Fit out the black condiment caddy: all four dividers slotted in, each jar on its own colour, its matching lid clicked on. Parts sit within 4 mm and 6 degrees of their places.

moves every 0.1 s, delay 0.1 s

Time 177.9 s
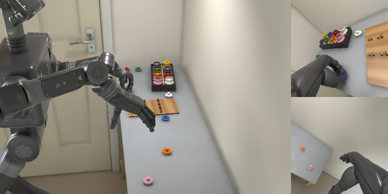C532 R489672482500600500600500508096t515488623i521606624m504606625r487607622l472604602e404622430 L472750664500600500430500429005t515463624i524443626m506443625r490460561l479460555e381724666

L501487501r500499497l500499498
L500482501
L500472501
L501463501r500499498l500499498
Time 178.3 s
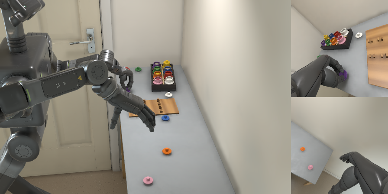C532 R489672482500600500600500508096t515488623i521606624m504606625r487607622l472604602e404622430 L472746664500600500430500429005t515463625i524443626m506443625r490459558l479459553e383723667

L505455505
L510453512e527482515
L519465526r499498499
L528481540
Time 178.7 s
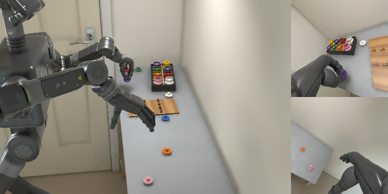C532 R489672482500600500600500508096t515488623i521606624m504606625r487607622l472604602e404622430 L474729666500600500429500429005t515463625i524443626m506443625r490459556l478458551e391718672

L534492547500499500500
L534497548500499500500t501485495i498507497m499508497
L534500548t501483494i498508497m499509496
L534501548t501482493i498509497
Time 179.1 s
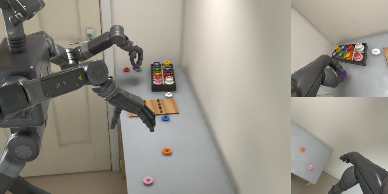C532 R489672482500600500600500508096t515488623i521606624m504606625r487607622l472604602e404622430 L486723684499600499430499428005t515463625i524444626m506443625r490457556l478458551e400711676

L535500548m500509496
L535500548501499499500
L535501547
L533503545
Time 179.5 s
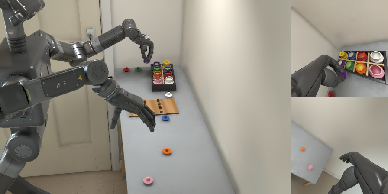C532 R489672482500600500600500508096t515488623i521606624m504606625r487607622l472604602e404622430 L500723704499600499430499428004t515463624i524444626m506443626r490457556l478458551e411705677

L527506537
L520509527
L511511515
L504511505
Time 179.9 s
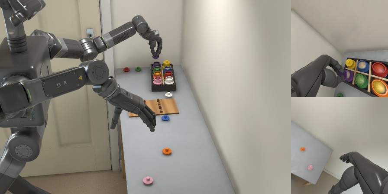C532 R489672483500600500600500508096t515488623i521606624m504606625r487607622l472604602e404622430 L511726719499600499431499428004t515463624i524444626m506443626r490457556l478458551e424698675

L501507500t501485495i498507497m499509496
Lt501487496i499506498m499507497
hold
hold
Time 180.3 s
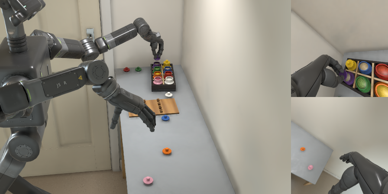C532 R489672483500600500600500508096t515488623i521606624m504606625r487607622l472604602e404622430 L512729721500600500431500428005t515463624i524444626m506443626r490457556l478458551e425699674

hold
hold
L499499499
hold
hold
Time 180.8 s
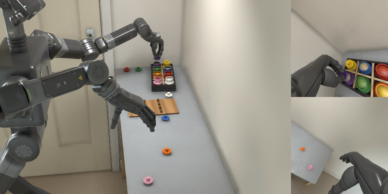C532 R489672483500600500600500508096t515488623i521606624m504606625r487607622l472604602e404622430 L512729721500600500431500428005t515463625i524444626m506443626r490457556l478458551e425699674

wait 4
L499506499501499500500
L499514498502499500500
L499518498
L499516499
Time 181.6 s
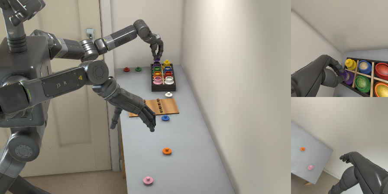C532 R489672482500600500600500508096t515488623i521606624m504606625r487607622l472604602e404622430 L512732721500600501431501427005t515463625i524444626m506443626r490457556l478458551e424700673

L499515500
L500514499
L499517499i498506497m500507497
L500520499t502485495i498507497m500508497
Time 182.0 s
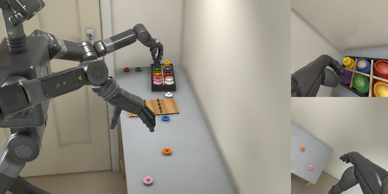C532 R489672482500600500600500508096t515488623i521606624m504606625r487607622l472604602e404622430 L512736721501600502431502427004t515463624i524444626m506443625r490457556l478458551e423702673

L500520500t502482494i498508497m500509496
L500520500t502482494i498509497
hold
hold
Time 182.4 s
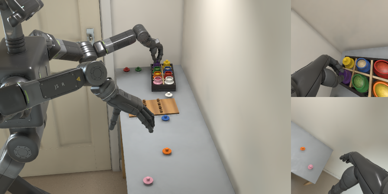C532 R488672481500600500600500509096t515488623i521606624m504606625r487607622l472604602e404622430 L512736720502600502431503427004t515462624i524444625m506442626r490457556l478458551e424702672

L500514500t501487496i498507498m500508497
L500509500t500495499i499502499m500503499
L500503500t500501500i500499500m500499500
L500497500t500501500
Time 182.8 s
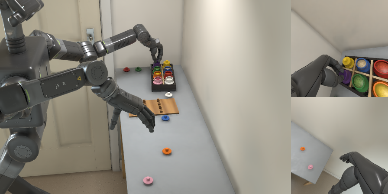C532 R489672482500600500600500508096t515488623i521606624m504606625r487607622l472604602e404622430 L512736720501600502431502427005t515462625i524443626m506442626r490457556l478458551e424702672

L500494500t500502500i500498500m500498500
L500491500t500502500i500498500m500497500
L499486499t500505500i500495500m500495500r500501501l500501501
L499483497t500502500i500498500m500498500r500501502l500500503
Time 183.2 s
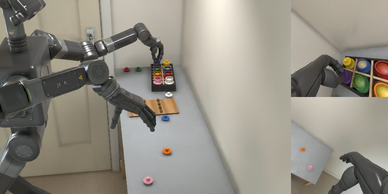C532 R489672483500600500600500508096t515488623i521606624m504606625r487607622l472604602e404622430 L512734721500600501431501427010t515465625i524441626m506439626r490457556l478458551e424701673

L500481487500501500500t500504500i500496500m500498500r500502506l500501504
L502482474500502500500r500501504l501503504
L503487458500503500500i499498500l501502504
L503493447500504500500r500500502l500500503
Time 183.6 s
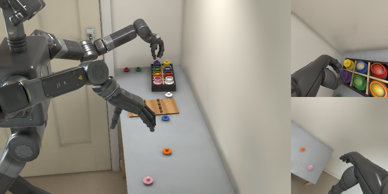C532 R489672483500600500600500508096t515488623i521606624m504606625r487607622l472604602e404622430 L512727716500600502430501428018t515469625i524436626m506436626r490459561l478460555e423701673

L503497441500505500500l500499503
L504499440499504500500r500500502l501500502e501512490
L504500441499504501500r500500502l501500501
L504500441499504501500r500500502
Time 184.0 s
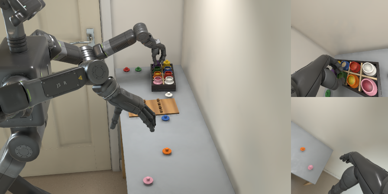C532 R489672482500600500600500508096t515488623i521606624m504606625r487607622l472604602e404622430 L514726693501600502426502432019t515470625i523436626m506436626r490459563l478460559e423707670

L504500441499505500500r500500502l500500501
L504499441499504500500
L503499440499504500500
L504499441500504500500
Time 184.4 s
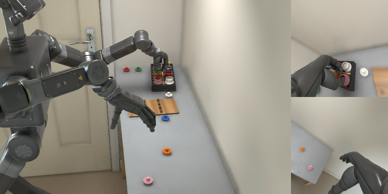C532 R489672482500600500600500508096t515488623i521606624m504606625r487607622l472604602e404622430 L516726668500600501422501437019t515470625i523436626m506436626r490459565l478461560e426712663

L504499441500505501500r500501501
L504499442499504501500
L503500442499504500500
L503500443499504500500e516504474
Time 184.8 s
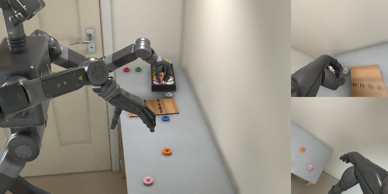C532 R489672482500600500600500508096t515488623i521606624m504606625r487607622l472604602e404622430 L518726643500600501419500442019t515470625i523436626m506436626r490460566l478461560e433715653

L504501442499504500500e516502473
L504506443500504500500
L503518449500504500500
L502531459499503500500
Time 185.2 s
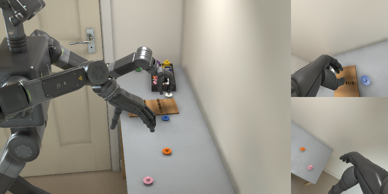C532 R489672482500600500600500508096t515488623i521606624m504606625r487607622l472604602e404622430 L520727619500600500416500446019t515470625i523436626m506436626r490460566l478461560e439717641

L500535476499502500500
L500532490
L499524499
L499515501
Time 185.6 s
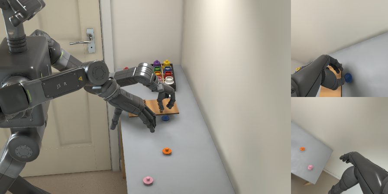C532 R489672482500600500600500508096t515488623i521606624m504606625r487607622l472604602e404622430 L521740607500600500414500449019t515470625i523436626m506436626r490460566l478461560e438722634

L499507501
hold
hold
L500499501
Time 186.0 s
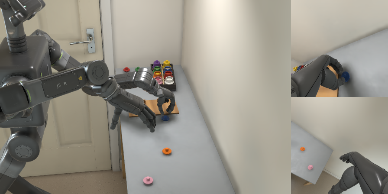C532 R489672482500600500600500509096t515488623i521606624m504606625r487607622l472604602e404622430 L521744607500600500414500449019t515470625i523436626m506436626r490460566l478461560e436723634

hold
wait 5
L499499502
hold
hold
